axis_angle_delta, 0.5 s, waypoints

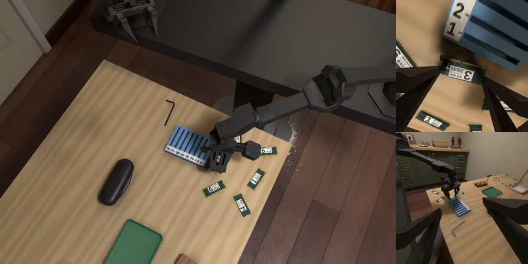R 285 -295 284, 58 72 -36, 81 -48 34, 66. L 452 18 14, 4 1 -100, -99 -16 -4, 64. Camera 852 153 1162, -37 -19 -91, -40 92 -3

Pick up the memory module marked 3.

right position: 0.5 0.6 -0.5; rotation: 0.46 0.87 -0.17 3.6
left position: -0.1 -0.1 1.2; rotation: -0.68 -0.21 -0.70 3.7; gripper: 6.1
